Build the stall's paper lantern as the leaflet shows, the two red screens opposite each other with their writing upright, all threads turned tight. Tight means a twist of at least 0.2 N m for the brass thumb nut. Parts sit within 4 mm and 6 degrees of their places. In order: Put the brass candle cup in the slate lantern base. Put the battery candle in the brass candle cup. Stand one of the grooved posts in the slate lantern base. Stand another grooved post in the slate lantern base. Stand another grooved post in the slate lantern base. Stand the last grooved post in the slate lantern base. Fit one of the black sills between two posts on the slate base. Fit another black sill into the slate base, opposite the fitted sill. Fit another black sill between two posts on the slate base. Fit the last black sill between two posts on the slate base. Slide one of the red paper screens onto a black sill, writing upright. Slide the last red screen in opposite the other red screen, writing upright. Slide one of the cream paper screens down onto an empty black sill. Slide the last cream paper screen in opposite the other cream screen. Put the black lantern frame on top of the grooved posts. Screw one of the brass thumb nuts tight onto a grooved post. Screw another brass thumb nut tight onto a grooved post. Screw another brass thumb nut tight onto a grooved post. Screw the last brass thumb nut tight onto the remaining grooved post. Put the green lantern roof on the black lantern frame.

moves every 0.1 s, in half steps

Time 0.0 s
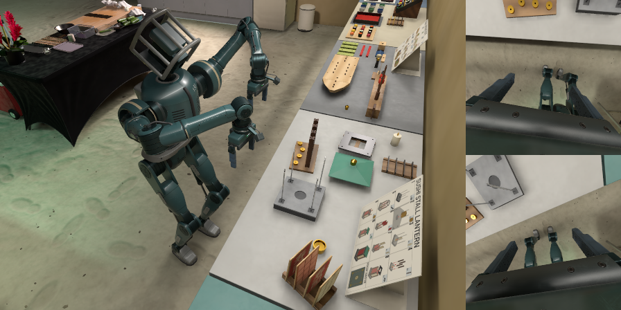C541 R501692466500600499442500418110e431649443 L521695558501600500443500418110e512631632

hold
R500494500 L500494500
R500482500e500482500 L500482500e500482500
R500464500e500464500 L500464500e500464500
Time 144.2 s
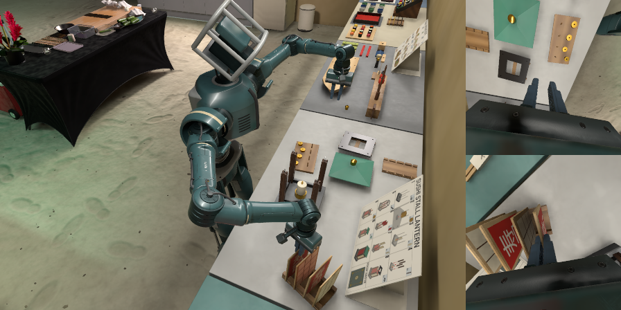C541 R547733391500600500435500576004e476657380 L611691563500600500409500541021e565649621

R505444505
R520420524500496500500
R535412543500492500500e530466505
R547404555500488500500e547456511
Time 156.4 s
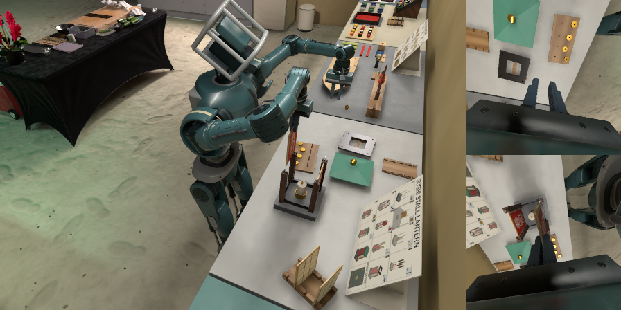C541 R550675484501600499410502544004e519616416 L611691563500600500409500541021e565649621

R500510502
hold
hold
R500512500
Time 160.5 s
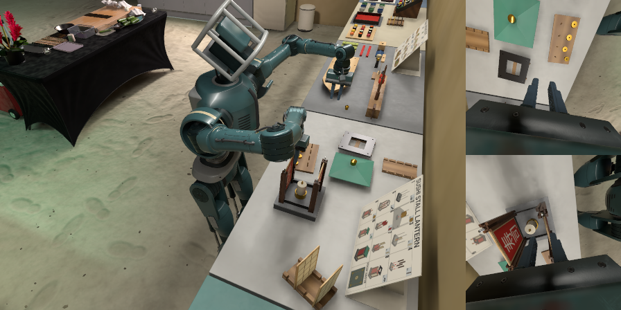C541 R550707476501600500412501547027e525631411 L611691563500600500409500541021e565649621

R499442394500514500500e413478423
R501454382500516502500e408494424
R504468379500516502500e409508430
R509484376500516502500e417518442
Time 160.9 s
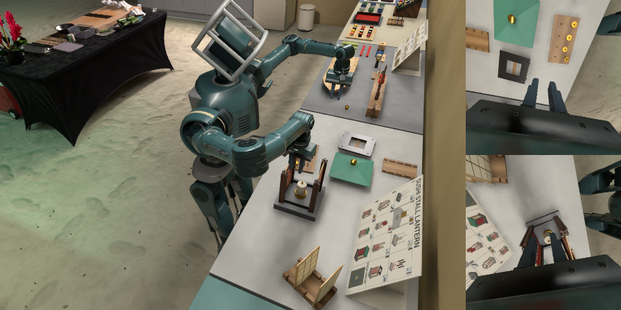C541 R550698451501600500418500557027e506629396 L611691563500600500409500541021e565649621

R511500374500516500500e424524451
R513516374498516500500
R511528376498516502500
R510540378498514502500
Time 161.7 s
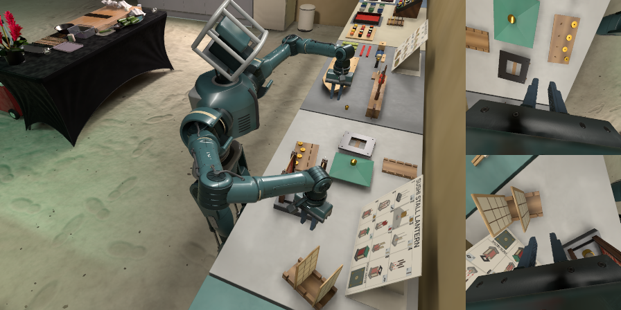C541 R553713400499600500431499573027e483643382 L611691563500600500409500541021e565649621

R503556395498510500500
R502548413498508500500
R501534437
R502518470498502498500
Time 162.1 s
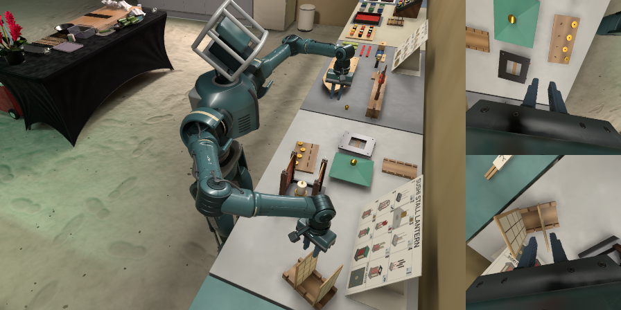C541 R553722383499600500435500576027e481648381 L611691563500600500409500541021e565649621

R502506490
R502500500500502500500
hold
R500500502500500500500
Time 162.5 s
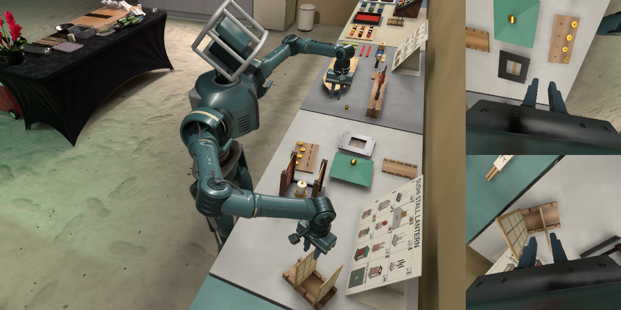C541 R554723383500600500435500576027e482648381 L611691563500600500409500541021e565649621

hold
hold
R502518500
R504538501498500498500
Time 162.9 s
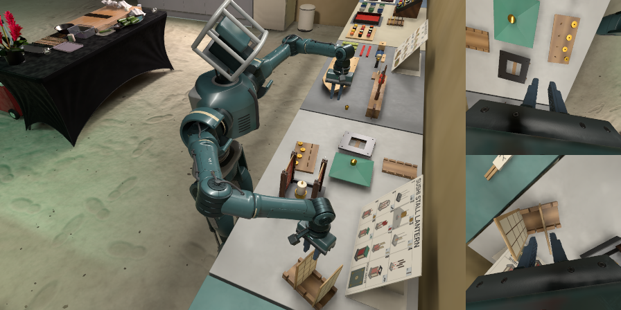C541 R554725383500600500435500576027e482649381 L611691563500600500409500541021e565649621

R502548500
R500544500
R500528500
R500512500
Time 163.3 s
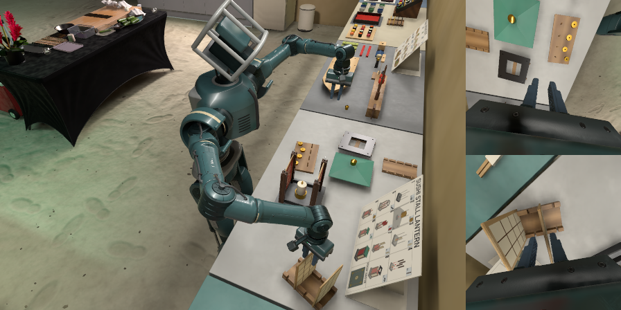C541 R554733383501600499435501576027e483652381 L611691563500600500409500541021e565649621

hold
R500500500500500500473
hold
hold
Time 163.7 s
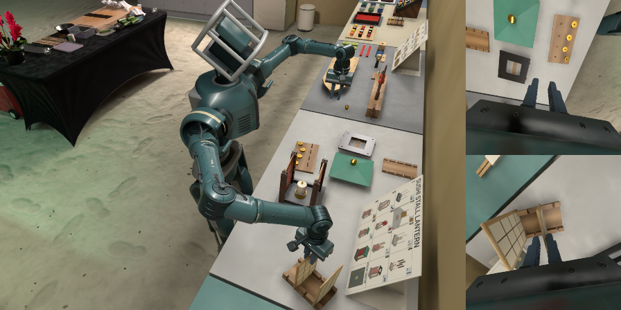C541 R554733383501600499435501576010e483652381 L611691563500600500409500541021e565649621

hold
hold
hold
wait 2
R500472500e494482501
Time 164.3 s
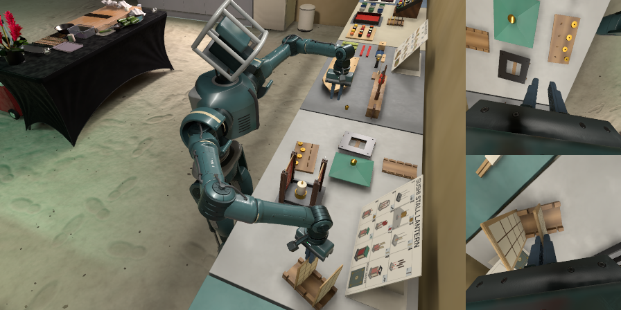C541 R554733383500600499435501576004e483652381 L611691563500600500409500541021e565649621

R503442507500496500500
R511420530500480500500
R518414556500462500500
R524406569500450502500
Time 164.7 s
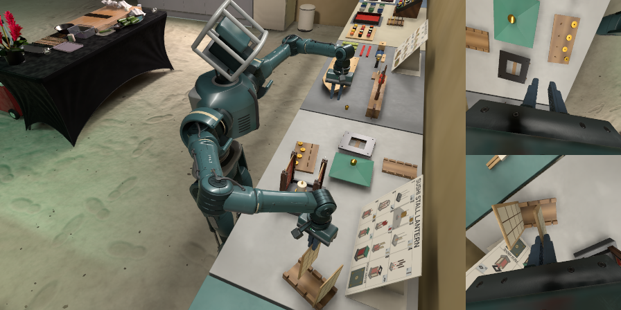C541 R556718389501600499425501566004e483646382 L611691563500600500409500541021e565649621

R524402578500446502500
R524402582500444500500
R521406585500442500500e533454520
R518410589500438500500e536452525
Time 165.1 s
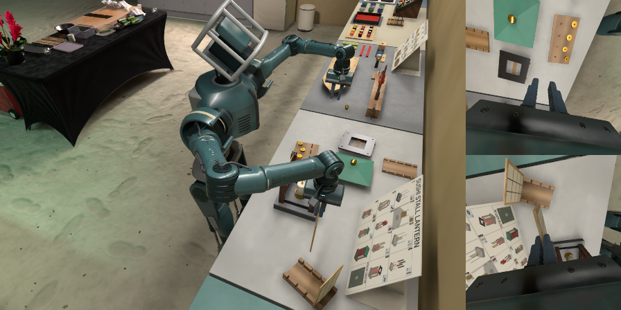C541 R561700404501600499407501536004e489638385 L611691563500600500409500541021e565649620

R515414594500434500500
R508424597502432502500
R505434596502432502500
R499448595500432500500
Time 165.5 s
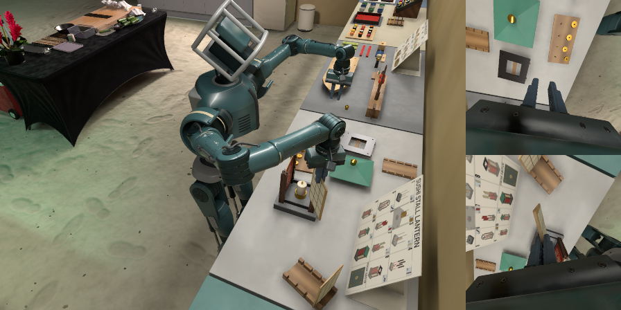C541 R563681427501600499402500481004e497630391 L611691563500600500409500541021e565649620

R495460595500430500500e535474529
R489474594500430500500e533478529
R483486590500432500500e534484527
R480496586502432500500e532492524
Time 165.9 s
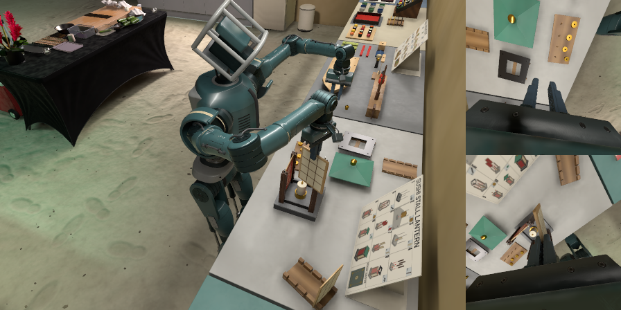C541 R561674447501600499424500435004e505625397 L611691563500600500409500541021e565649621

R479502580502436500500
R482504566502448500500
R487502548500462500500
R493502525500480500500
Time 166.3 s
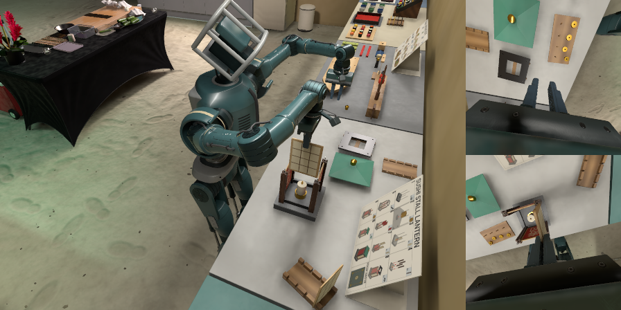C541 R558675461501600500454500411004e511624402 L611691563500600500409500541021e565649621

R499502508
hold
hold
R498514500
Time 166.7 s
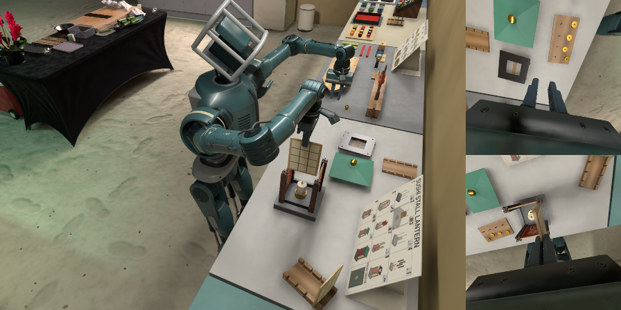C541 R558675462501600500457500410004e512624402 L611691563500600500409500541021e565649621

R496526499
R496530499
R498526500
R500522500
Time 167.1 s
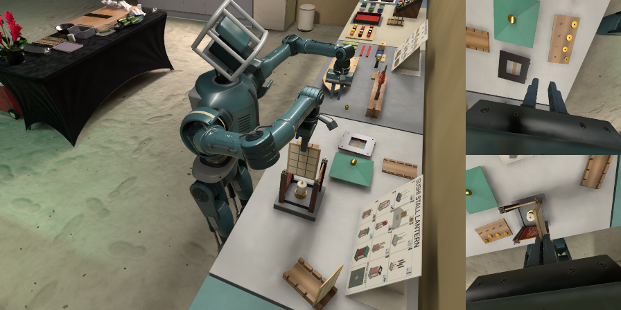C541 R557681462501600500457500410004e512627401 L611691563500600500409500541021e565649621

R500518500
R500514500
R500512500
R500508500
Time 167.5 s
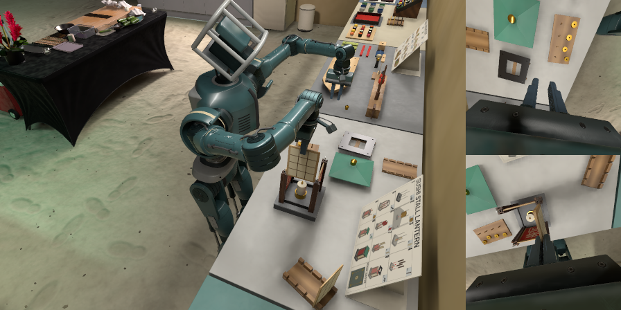C541 R557684462501600500457500410004e513628401 L611691563500600500409500541021e565649621

hold
hold
hold
R502524500e502502500
R502548500
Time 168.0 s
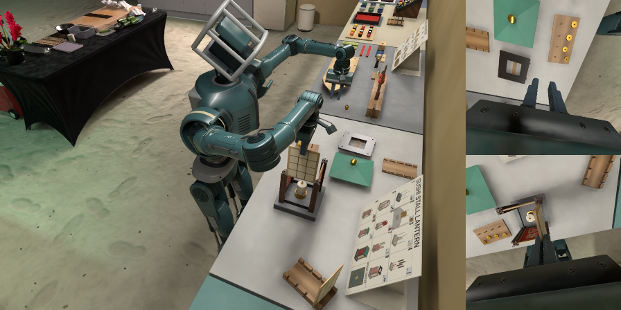C541 R557685462501600500457500410004e513629401 L611691563500600500409500541021e565649621

R502564500
R500572500
R500578500
R500582502
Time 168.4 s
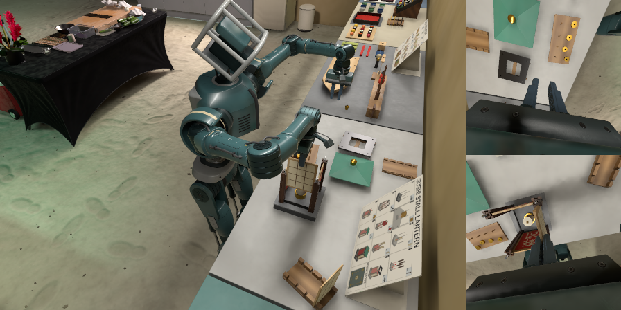C541 R557701462501600500457500410004e516636400 L611691563500600500409500541021e565649621

R500580502
R500576500e514530503
R500560500502500500500
R500544500
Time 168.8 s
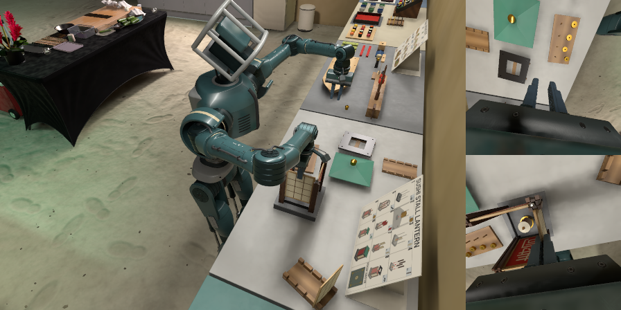C541 R557717462501600500457500410004e519643400 L611691563500600500409500541021e565649621

R500530500
R500522500
R500512500
hold
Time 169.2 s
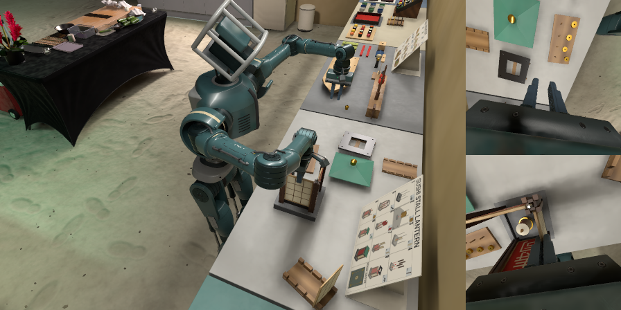C541 R557721462501600500457501410004e520645400 L611691563500600500409500541021e565649621

hold
R500504500500500500517
hold
hold
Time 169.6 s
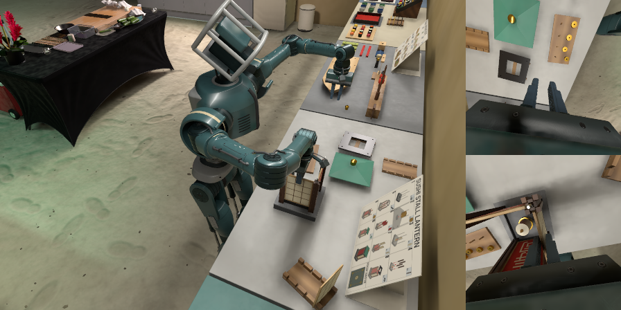C541 R557722462501600500457501410016e520646400 L611691563500600500409500541021e565649621

hold
R500496500
R500476500
R501456494500502500505
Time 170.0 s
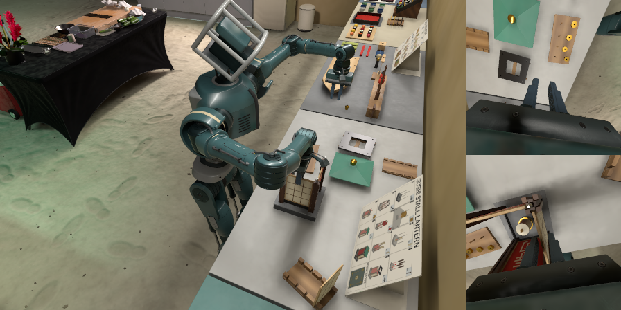C541 R557720462501600500457501410021e519645400 L611691563500600500409500541021e565649621

R503446472498516500500
R506448446500532502500
R509460418500550502500
R511472398500562500500
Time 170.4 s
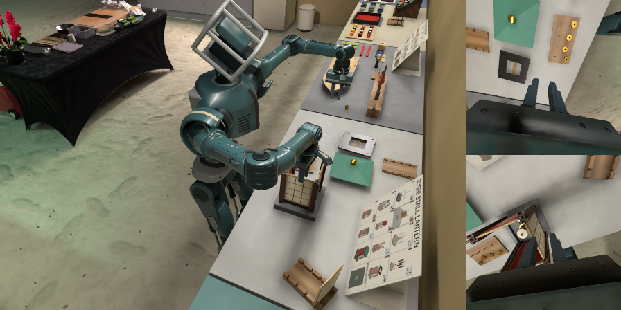C541 R559710452500600500438500421026e511640395 L611691563500600500409500541021e565649621

R510480390500566500500e436492464
R512484388500568500500
R512492388500568502500
R512502390500566502500
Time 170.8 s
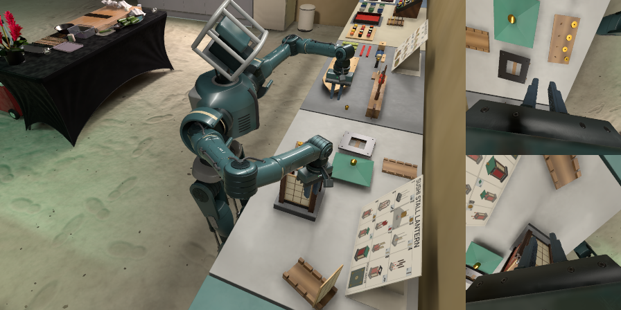C541 R561706428500600500408500461026e498640388 L611691563500600500409500541021e565649621

R512510390498566500500
R512518388498566500500
R512524388500568500500e479512490
R512528390500568500500
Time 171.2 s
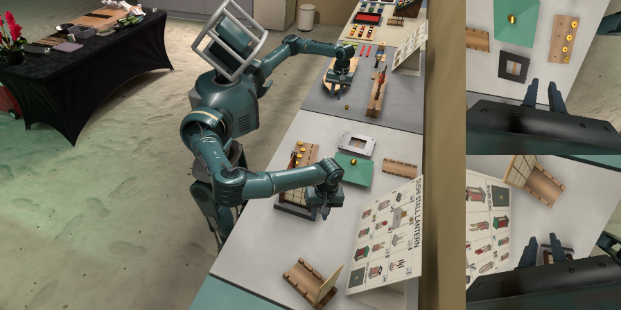C541 R563710404500600501400500509026e492644385 L611691563500600500409500541021e565649621

R512532390498566500500
R512538390498566500500
R512540390500566500500
R513540397500562500500
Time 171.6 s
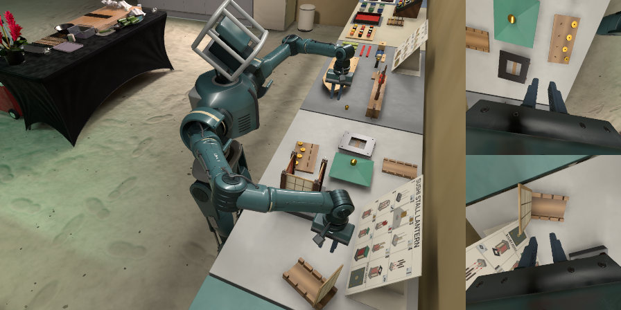C541 R565716384500600501414500550026e492648384 L611691563500600500409500541021e565649621

R511534417498550500500
R509526443498536500500
R505514470498518500500
hold
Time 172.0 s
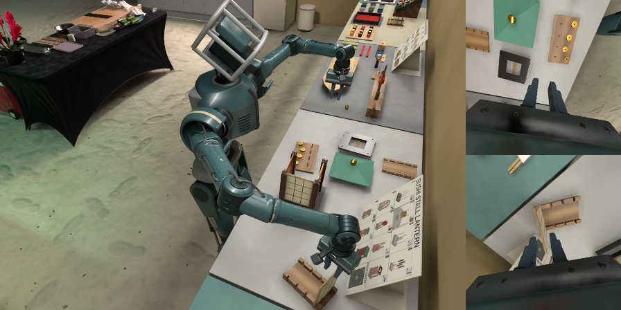C541 R567723367500600500436499577026e496652385 L611691563500600500409500541021e565649621

hold
hold
R500518502498500498504
R497538504
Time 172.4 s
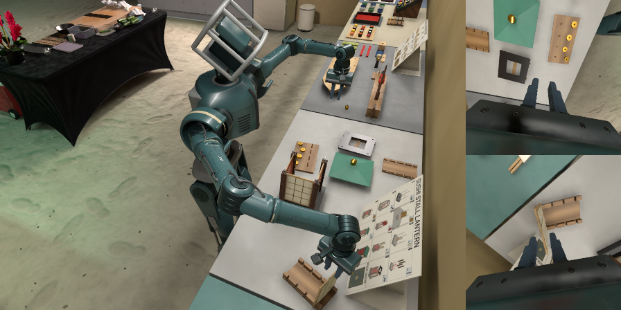C541 R567724367501600500436501576028e495652385 L611691563500600500409500541021e565649621

R497550504
R500546500e506512503
R502528500
hold
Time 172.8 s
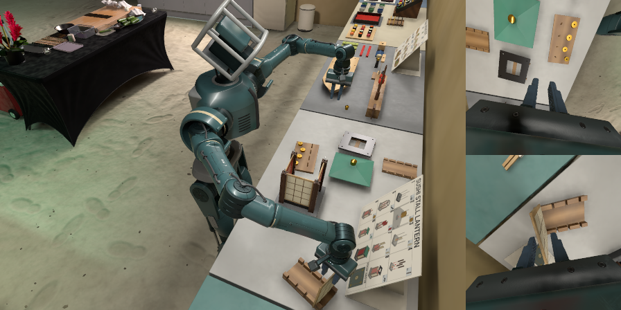C541 R567733368501600499436501576030e497655385 L611691563500600500409500541021e565649621

hold
R498500500500500500470
hold
hold
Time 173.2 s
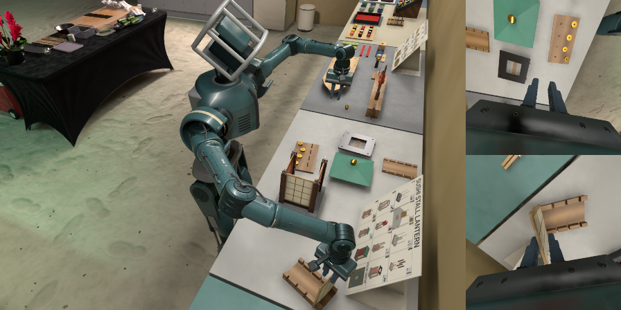C541 R566733368501600499435501576016e497655385 L611691563500600500409500541021e565649621

hold
hold
hold
hold
hold
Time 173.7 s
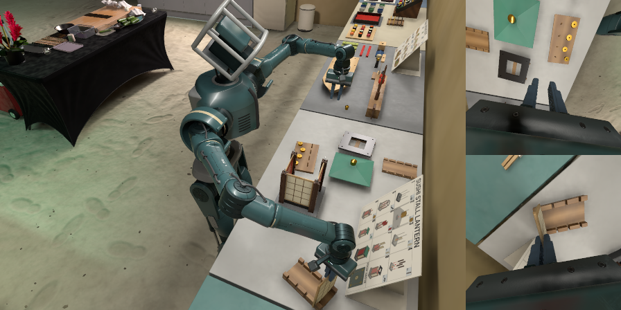C541 R566733368501600499435501576004e497655385 L611691563500600500409500541021e565649621

R500478500
R502454500
R506436509500494500500
R512428525500488500500
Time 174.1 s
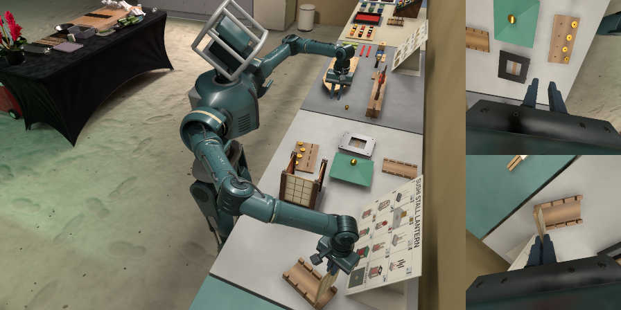C541 R567723369501600499433501575004e495652385 L611691563500600500409500541021e565649621

R523424553500476500500
R534424578500466500500
R540424591500460500500
R540426591500458500500e534462523
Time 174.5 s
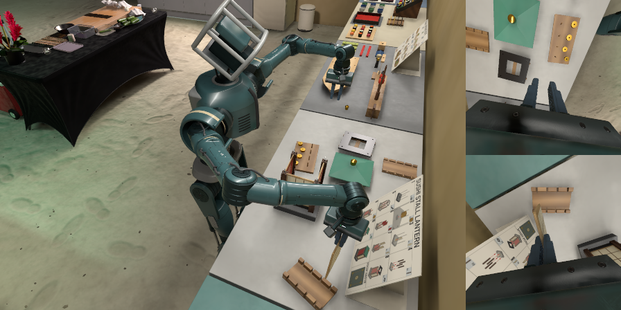C541 R574707385501600499417502556004e498645387 L611691563500600500409500541021e565649621

R537426594500458500500e538460527
R533430596500458502500e537464529
R530432601500456500500e539464532
R527436605502454500500
